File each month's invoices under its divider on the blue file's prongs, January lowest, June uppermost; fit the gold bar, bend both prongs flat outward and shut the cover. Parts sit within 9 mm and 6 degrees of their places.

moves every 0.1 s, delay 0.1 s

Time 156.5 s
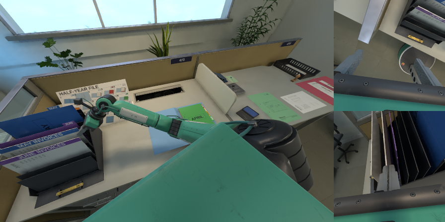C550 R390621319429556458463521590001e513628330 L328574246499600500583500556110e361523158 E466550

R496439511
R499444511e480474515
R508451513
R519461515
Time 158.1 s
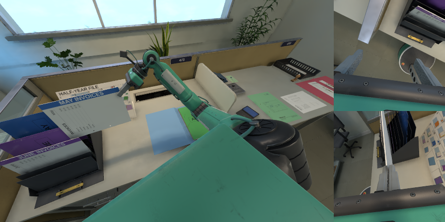C550 R448586351429557458463520591001e554618349 L328574245499600500583500556110e361524157 E466550

R553498519498502501500
R551501515496504502500
R548508507492508504500e545514476
R545514500489511505500e546522465
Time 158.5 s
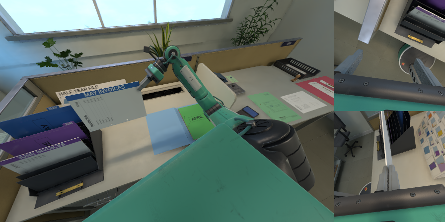C550 R472586358425552460468524591001e573620344 L328574245499600500583500556110e361524157 E466550

R543518494488513506500e546524457
R542518493487514506500e545523451
R542518494486514506500e540521447
R543519494486514506500e534520443
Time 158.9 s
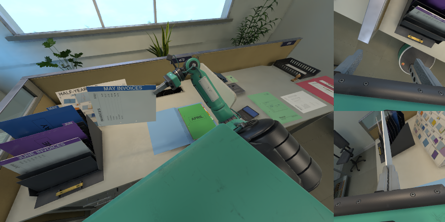C550 R487592356415540466481537591001e591629324 L328573246499600500583500556110e360523158 E466550

R543519494486514505500e528520440
R542520494487514505500
R542519494487514506500
R543520494486514506500
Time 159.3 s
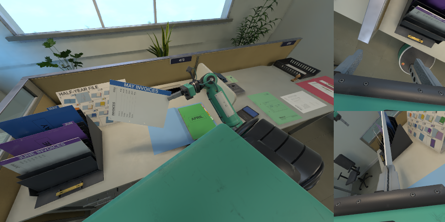C550 R504601354407528478496553585001e602637298 L328574246499600500583500556110e360523158 E466550

R543519494486514506500
R543520495487514506500
R543520495487514506500
R543520495486514506500
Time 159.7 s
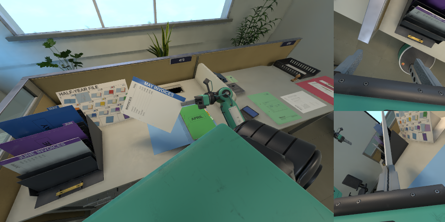C550 R521608352402517493507568573001e604639273 L328574246499600500583500556110e360523158 E466550

R544520494486514506500
R544520494487514506500e492500451
R544520495487515506500
R544521495487514506500
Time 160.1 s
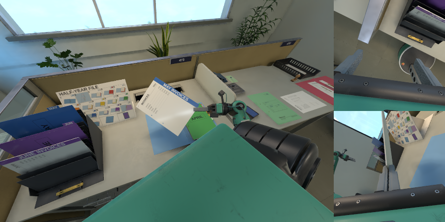C550 R539616350401509511514581556001e602639253 L328574246499600500583500556110e360523158 E466550

R545521495487514507500
R545520495487514507500
R544520495487514506500
R544521495487514506500
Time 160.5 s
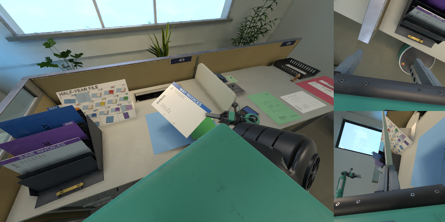C550 R557625349405505530516592536001e600636239 L328574246499600500583500556110e360523159 E466550

R545521495487514506500
R545520494487514506500
R545520494487514506500
R544521495488514506500e495496485
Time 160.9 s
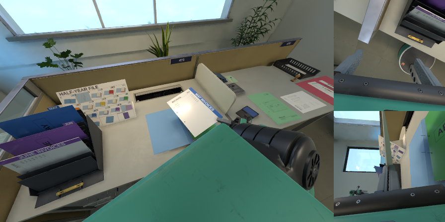C550 R578635346414505550513598512001e599633229 L328574246499600500583500556110e360523159 E466550

R538524498489513505500
R528528503491511505500
R508534513494506503500
R492536520497502502500
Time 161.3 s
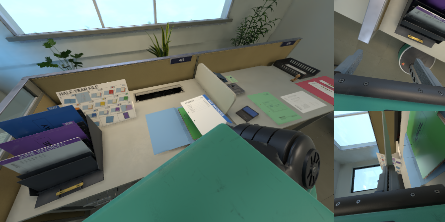C550 R590645347421507562507600498001e597633228 L328574246499600500583500556110e360523159 E466550

R489524516
hold
R500500500
hold
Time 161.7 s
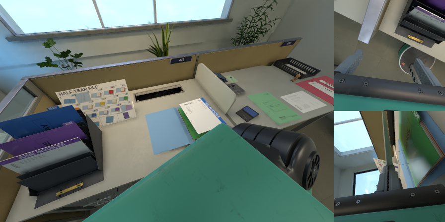C550 R586653352422508562507600496001e596636232 L328574246499600500583500556110e360523158 E466550

R500500500501501500500
R496504502503501500500
R492509503505501500500
R494511502
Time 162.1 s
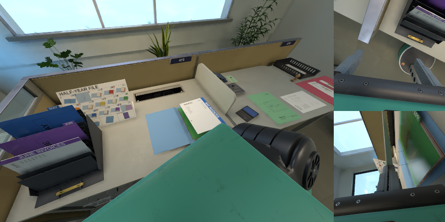C550 R585654353422507563507600498001e593638233 L328574246499600500583500556110e360523159 E466550

R498511501
R501511500
R501510499
R501510499
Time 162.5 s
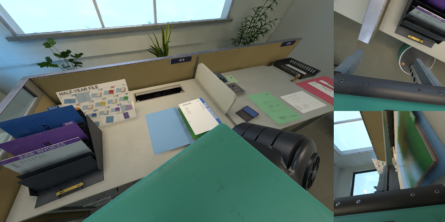C550 R584659354423506563507600500001e592639234 L328574246499600500583500556110e360523159 E466550

R500510499
R498505496494502500500
R496501493489504501500e501493485
R498498494492503501500e500494488
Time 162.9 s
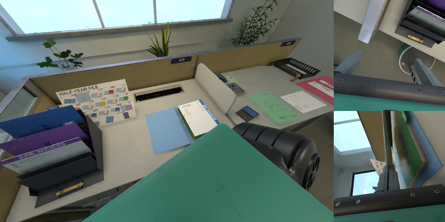C550 R583662352424511565507599491001e592638231 L328574246499600500583500556110e360523159 E466550

R499499497497501500529e499499496
R501499500
hold
hold
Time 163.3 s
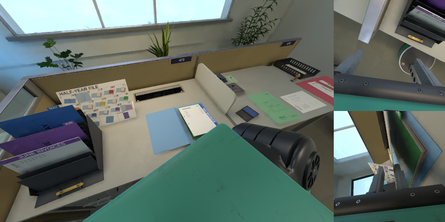C550 R582662352425513565508599488030e592637230 L328573246499600500583500556110e360523159 E466550

R501501499499500500500
R501503500495499494500
R500506500491499488500
R501507500489499485500
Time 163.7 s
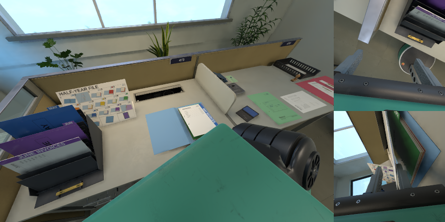C550 R582663352426524563516597482030e596634229 L328573246499600500583500556110e360523159 E466550

R501508499489499485500
R501508499489499484500
R501508499489500484500e525481502
R502507499489500484500e525481505
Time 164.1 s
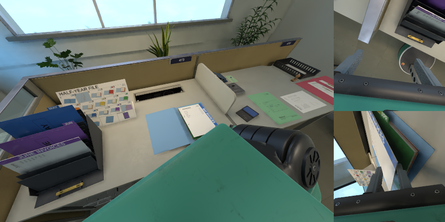C550 R582667352433547557535588469030e607626229 L328573246499600500583500556110e360523159 E466550

R503506498489499486500e524482508
R509503494493499491500e516485502
R514500489
R516493486
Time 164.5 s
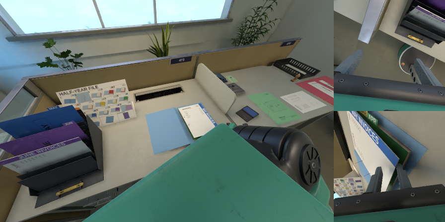C550 R584669350442564550549577459030e613620229 L328574246499600500583500556110e360523159 E466550

R515485486
R514475488e495497487
R513470490e493500489
R508479494e496500493
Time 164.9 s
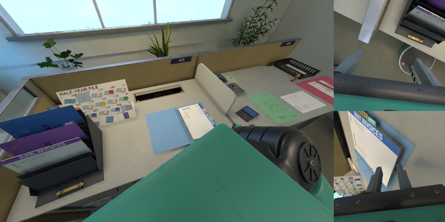C550 R590662345442564550549577459030e612618224 L328574246499600500583500556110e360523159 E466550

R504491497
hold
hold
R500501500
